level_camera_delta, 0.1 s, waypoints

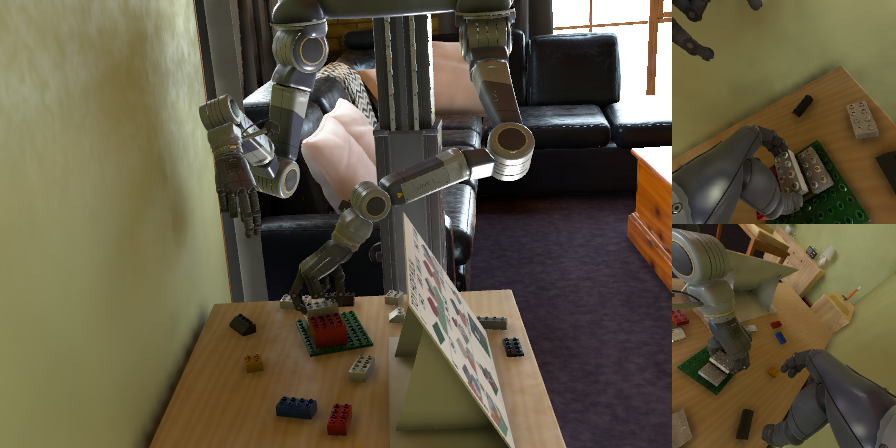R -219 543 1633, 0 100 0, 28 0 -96, 77, tips 15 1 124, 24 92 125, 6 93 125, -10 41 66, -21 39 60. L -86 713 1597, 0 100 0, 97 0 24, 57, tips 15 -10 124, 23 -83 125, 6 -83 125, -10 -42 56, -22 -42 51. Base. Camera 777, -2 32 95, 100 8 0

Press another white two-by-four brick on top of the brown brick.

R500500500t500500500i500500500m500500500r500500499l500500500 L500508499501499500486t502464492i499520497m500518496r500500500l501500500 B500500500
